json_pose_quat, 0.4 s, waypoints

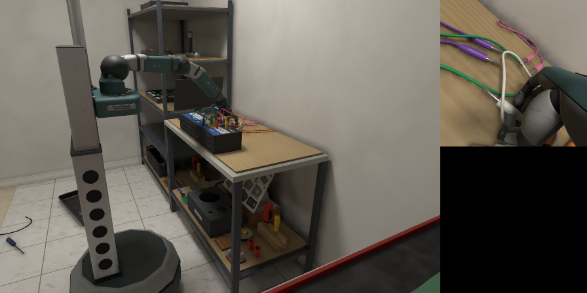R 750 256 789, -4 12 -99, 99 15 -2, 9, tips 18 30 106, 18 65 108, 6 43 74. Base. Camera -73 -1338 1339, 40 85 -35, 91 -42 0
{"arm": {"position": [0.750, 0.256, 0.789], "rotation": [0.057, -0.651, -0.756, -0.032], "gripper": 0.009, "thumb": [0.018, 0.030, 0.106], "index": [0.018, 0.065, 0.108], "middle": [0.006, 0.043, 0.074]}, "base": [0.000, 0.000, 0.000]}

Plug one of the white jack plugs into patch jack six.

{"arm": {"position": [0.749, 0.255, 0.785], "rotation": [0.058, -0.651, -0.757, -0.032], "gripper": 0.003, "thumb": [0.018, 0.034, 0.106], "index": [0.019, 0.060, 0.108], "middle": [0.006, 0.043, 0.075]}, "base": [0.000, 0.000, -0.001]}
